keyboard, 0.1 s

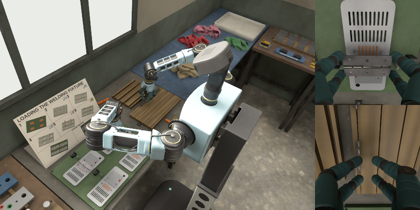R 47 1068 1134, 0 100 0, 82 0 -57, 14, tips 19 -15 131, 19 15 131, -19 15 131, -19 -15 131. L -127 1096 846, 1 100 0, -82 1 58, 76, tips 19 46 131, 19 -47 131, -19 -46 131, -19 46 131. Base. Camera 1139, 7 70 71, 99 -10 0

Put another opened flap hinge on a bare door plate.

R> a4 f3 w3 L> f1 x15
